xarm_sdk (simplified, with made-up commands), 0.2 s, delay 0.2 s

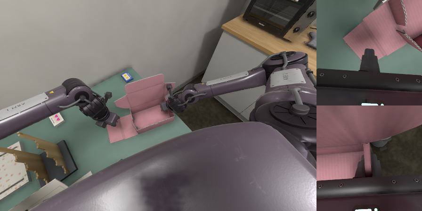R 444 -242 845, 52 -4 -85, -7 -100 0, 9. L 429 73 903, 2 -7 -100, -69 -72 3, 0. Base. Head -26 60. Camera 113 -30 1514, 45 -22 -87, -43 -90 0
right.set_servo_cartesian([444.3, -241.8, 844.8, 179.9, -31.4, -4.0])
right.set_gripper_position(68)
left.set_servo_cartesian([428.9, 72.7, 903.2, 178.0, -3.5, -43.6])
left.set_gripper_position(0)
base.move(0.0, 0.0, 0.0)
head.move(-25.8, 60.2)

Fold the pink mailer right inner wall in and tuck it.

right.set_servo_cartesian([444.8, -242.0, 837.8, 179.8, -31.8, -4.2])
right.set_gripper_position(0)
left.set_servo_cartesian([431.1, 130.2, 856.6, 179.3, -0.7, -19.7])
base.move(0.0, -0.1, 0.0)
